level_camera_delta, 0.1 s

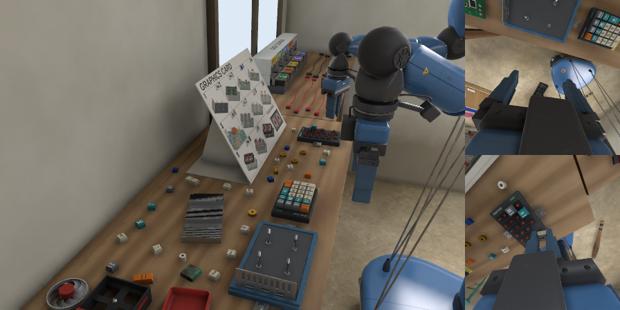R 330 487 1218, 0 100 0, 68 0 73, 17. L 227 364 597, 0 100 0, 26 0 97, 94. Base. Camera 564, 0 47 88, 100 0 0

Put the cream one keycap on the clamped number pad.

R493501475500548500496 L500500500 B500500500
